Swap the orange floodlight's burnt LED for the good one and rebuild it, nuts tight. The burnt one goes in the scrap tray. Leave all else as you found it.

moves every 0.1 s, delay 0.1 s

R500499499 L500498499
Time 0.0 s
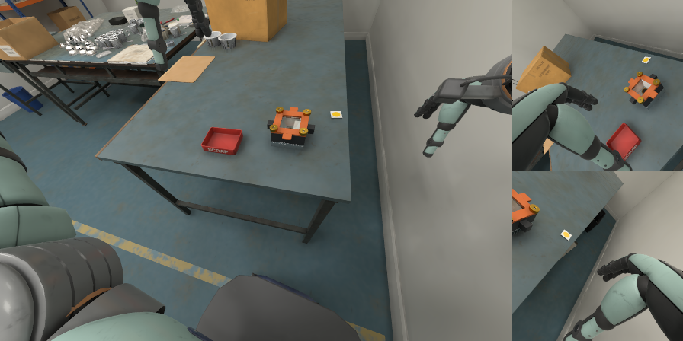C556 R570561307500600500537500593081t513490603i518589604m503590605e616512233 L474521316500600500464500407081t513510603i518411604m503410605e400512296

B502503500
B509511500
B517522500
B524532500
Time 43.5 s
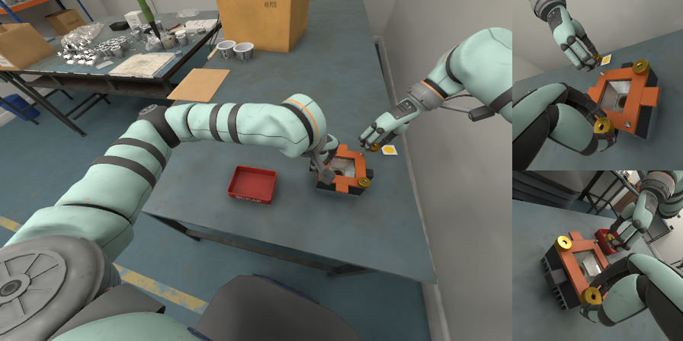C556 R569590324500600500401500488020t512524604i517557605m503556604e605550258 L529589313500600500422500438020t514476604i518444605m503444605e440558319

R524526498500528500500 L479527528500510500500
R515533499500528500500 L485537520501510500500
R508534499500527500500 L491538511501509500500
R504532498500524500500 L495533504500507500500
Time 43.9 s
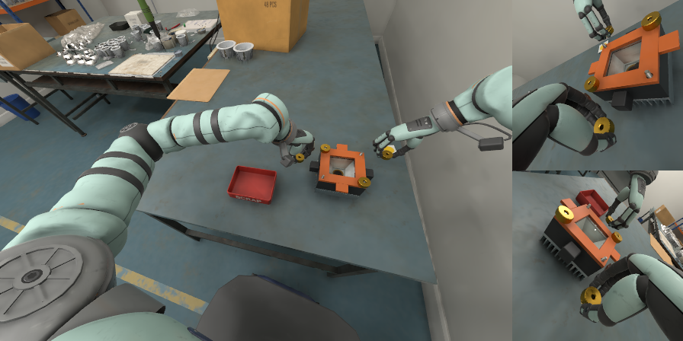C556 R581603323500600500407500536020t512524604i517557605m503556604e615558244 L520603326500600500413500451020t514476604i518444605m504444605e425569314

R502525498501516500500 L498525500500504500500
R500516498501507500500 L500516499501502500500
R499507499500503500500 L500507499
L499500499500500500500
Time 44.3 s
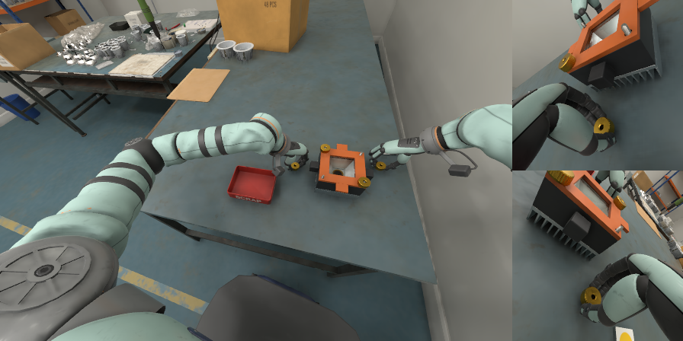C556 R582613323500600500416500555020t512524604i517557605m503556604e617562241 L519614327500600500410500457020t514476604i518444605m504444605e424574312

R499499499 L499498499
hold
Rt502510497i500493498m500498499 Lt501489497i499507498m500504498
Rt501504500i500497500m500499500 Lt500496499i500502499m500502499
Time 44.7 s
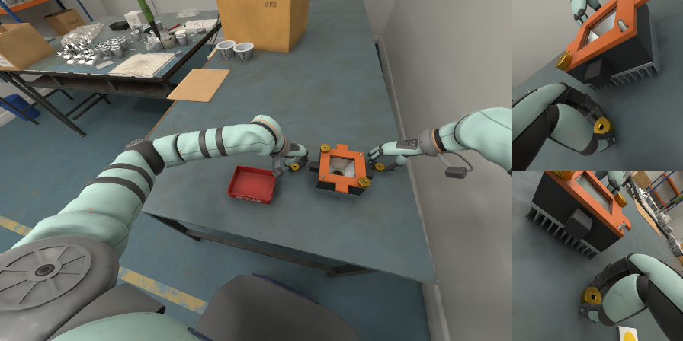C556 R582614323500600500417500555020t512524604i517557605m503556604e617562241 L519614327500600500410500456020t514476604i518444605m504444605e424574312

Rt500499500i500501500m500501500 Lt500501500i500499500m500499500
Rt500499500i500501500m500501500 Lt500501500i500499500m500499500
Rt500498500i500502500m500502500 Lt500502500i500498500m500498500
Rt500498500i500502500m500503500 Lt500502500i500498500m500497500
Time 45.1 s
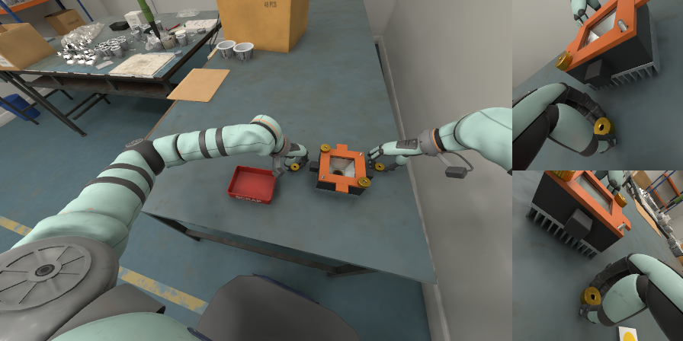C556 R582614323500600500417500555024t513522604i518559605m503558605e617562241 L519614327500600500410500456024t514479604i518442605m504442605e424574312

R499496499t500493500i500505500m500506500 L499497499500501500500t500506500i500494500m500494500
R499485499500503500500t500491500m500505500e502489501 L499487499500504500500t500506500
R499472498500507500500t500494500i500503500 L500477499500509500500
R495462495500515499500 L501474499500517500500t499503500
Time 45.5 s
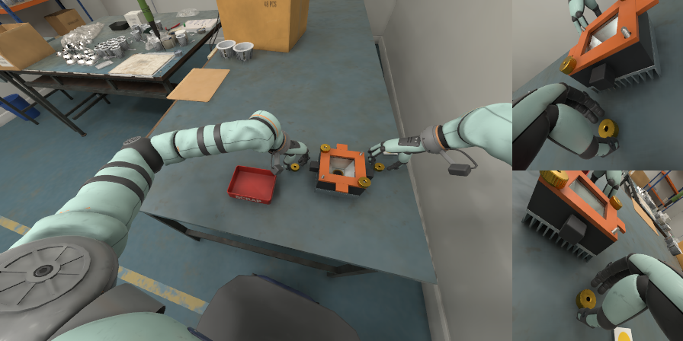C556 R581607323500600500420500559036t513515604i518564605m503563605e618557240 L519609327500600500407500463035t513484604i518436605m503437605e424571313

R490458491500522499500m501501501 L501474499500524500500
R482461485500525500500 L502474499500527500500
R475468479500525501500 L504475500500527500500e513493505
R470478475500525501500 L506476500500527500500
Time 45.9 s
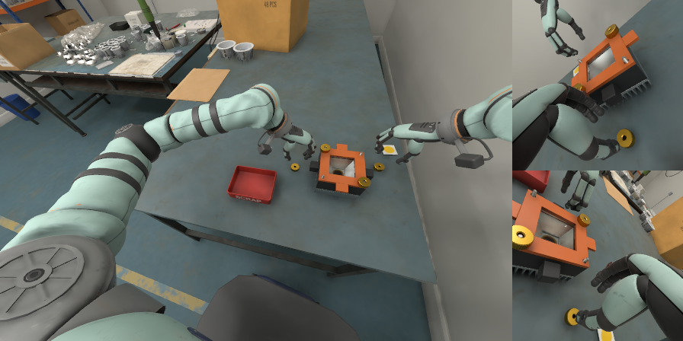C556 R574591317501600500446500584037t512514604i518564605m504564606e623544234 L521598327500600500400500501037t513485604i518436605m503436605e427565316

R467487472499525501500 L508477501500527500500
R466493472499524501500 L511479501500527500500
R469496475500523500500 L514481501500527500500
R476496480500518500500 L518485502500527500500
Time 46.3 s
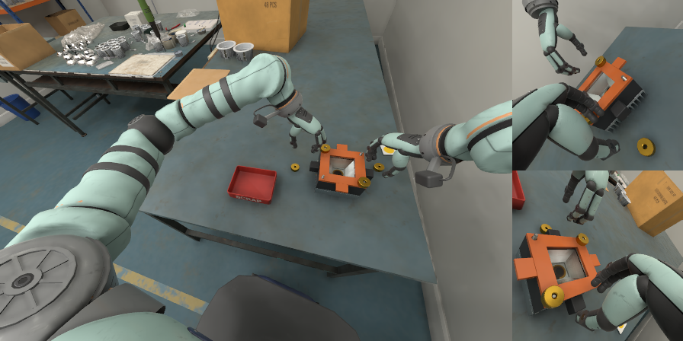C556 R562588307501600500475500597037t512514604i518564605m504564606e623538233 L525590328500600500407500537037t513485604i518436605m503436605e434562318

R483497486500512501500 L520488502500527500500
R491498493500506501500 L522492502500527500500
R497498497 L522495502500526500500
L519501501501524500500
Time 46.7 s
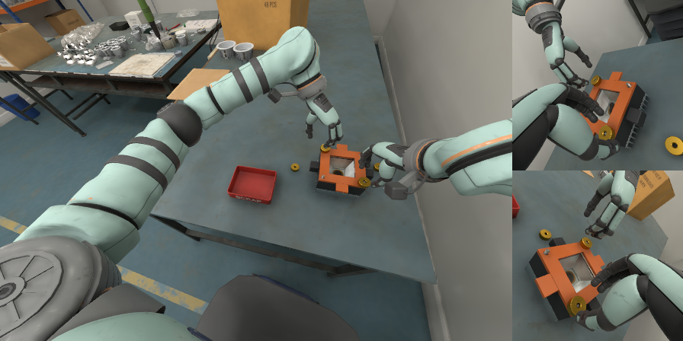C556 R556588302500600501491499600037t512514604i518564605m504564606e620536237 L535586330500600499434501576037t513485604i518436605m503436605e458556319

L514505500501521500500
L506503500501512500500
L501500500
hold
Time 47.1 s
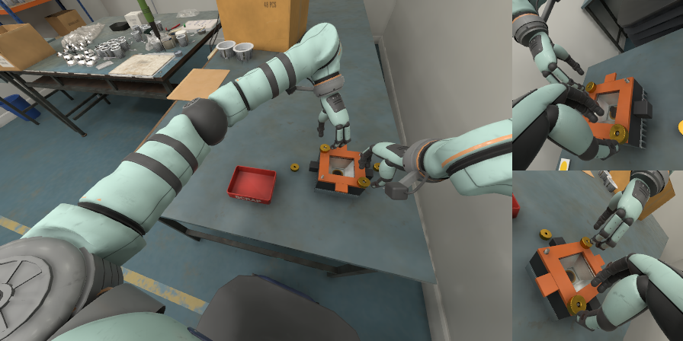C556 R555588302500600501491499600037t512514604i518564605m504564606e620536237 L539588330500600500451500587037t513485604i518436605m503436605e468554316

L498499499500500500500
hold
hold
R500508499 L499507499
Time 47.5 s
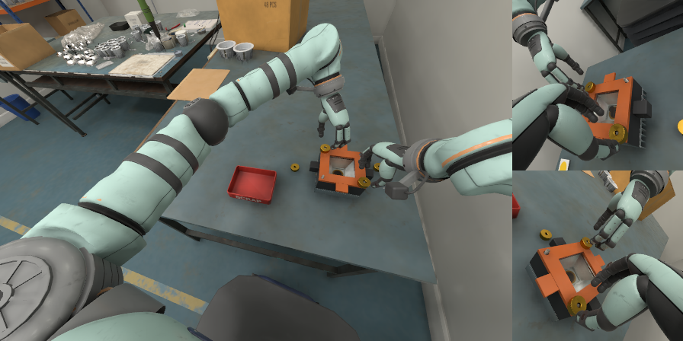C556 R556588302500600501491499600037t512514604i518564605m504564606e620536237 L539588330500600500451500587037t513485604i518436605m503436605e468555316

R501517498499500500500 L499515499
R501516499 L499515499
R500512499t500503500i500497500m500497500 L499511499t500497500i500502500m500502500
R499506499t500509500i500492500m500491500 L498506499t500491500i500507500m500508500
